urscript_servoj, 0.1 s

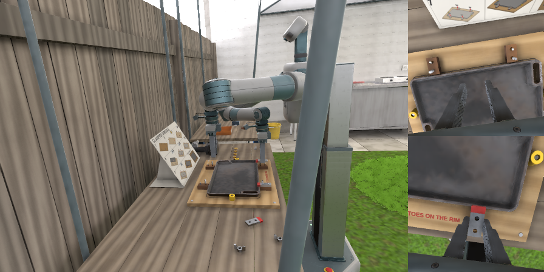R joints 66 0 -102 132 -116 98 132, 254 59 854, 0 0 -100, 1 -100 0, 27. L joints 94 40 -107 121 85 -76 -99, 505 177 935, 0 -1 -100, 0 -100 1, 38. Torso joints 750. Base. Camera 299 1376 1372, 20 -94 -27, -98 -18 -8
servoj([1.1496, -0.0031, -1.7856, 2.3039, -2.0209, 1.7043, 2.3104]) # right
rq_move(201) # right
servoj([1.6397, 0.7045, -1.8687, 2.1138, 1.4789, -1.3223, -1.7281]) # left
rq_move(179) # left
set_torso([0.750])
set_base([0.000, 0.000, 0.0000])

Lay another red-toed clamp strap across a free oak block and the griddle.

servoj([1.1400, 0.0014, -1.7994, 2.2963, -2.0400, 1.6965, 2.3026]) # right
rq_move(217) # right
set_base([0.000, 0.000, -0.0003])
